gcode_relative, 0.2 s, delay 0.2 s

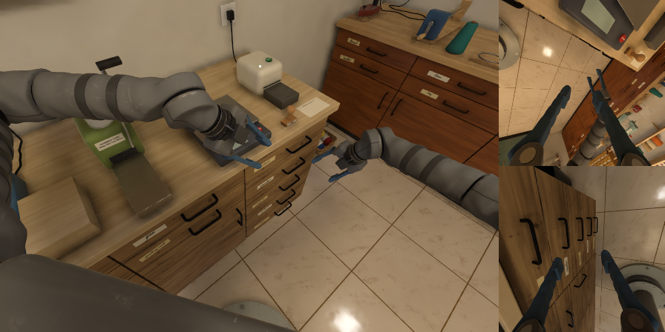R 666 -136 756, 26 35 -90, -44 -78 -44, 80. L 471 86 997, 38 -46 -80, 82 -22 52, 47. Camera 94 18 1421, 61 15 -78, 24 -97 0

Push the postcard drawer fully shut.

M2
